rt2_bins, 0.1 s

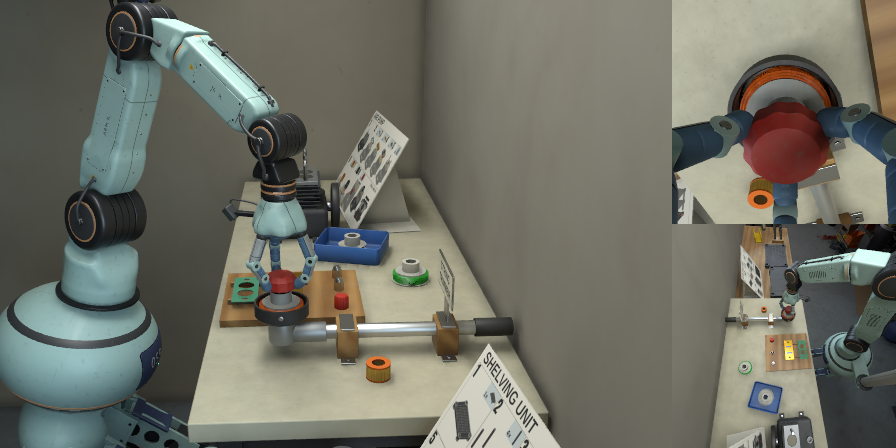R 326 -209 143, -1 0 -100, 71 70 0, 45, tips 0 -30 146, 28 15 146, -26 16 145. Base. Camera 452 -1462 673, -2 95 -32, 100 2 -1

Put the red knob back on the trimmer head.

0 128 128 128 128 127 85 200 128 128 128 128 128 128 128 128 128 128 128 128
